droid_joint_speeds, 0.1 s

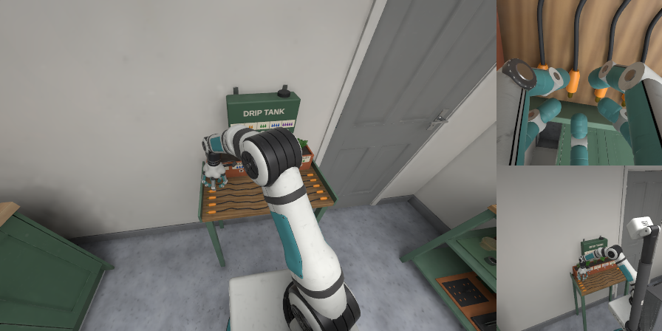R joints -24 34 89 6 54 -116, 604 267 76, 1 9 -100, -73 68 5, 40, tips 0 -28 146, 26 -8 147, 16 22 147, -16 22 147, -26 -8 147. Torso joints 580. Base. Camera 25 177 732, 72 -10 -68, -14 -99 0

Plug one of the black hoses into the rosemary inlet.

[-0.04, 0.26, -0.32, -0.06, 0.27, -0.18, 0.75, 0.000, 0.000, 0.000, 0.000, 0.000, 0.000, 0.000, 0.000, 0.000, 0.000, 0.000, 0.000, 0.000, 0.000, 0.000, 0.000, 0.000, 0.000, 0.00]
